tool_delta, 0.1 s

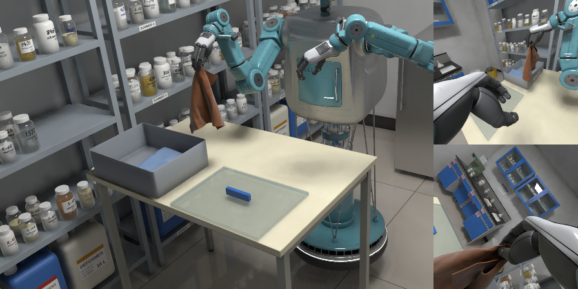R -129 556 1780, -34 89 -31, -28 -41 -87, 0, tips 15 43 122, 20 55 125, 4 53 124. L 246 575 1647, -21 86 47, 93 3 36, 33, tips 15 -23 125, 21 -70 126, 4 -71 126. Base. Camera 953, -5 44 90, 99 12 0

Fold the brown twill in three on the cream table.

R512498494499511501500t503523489i499482492m501494497 L504498498502503496501t500500500i500499500m500500500 B500500500
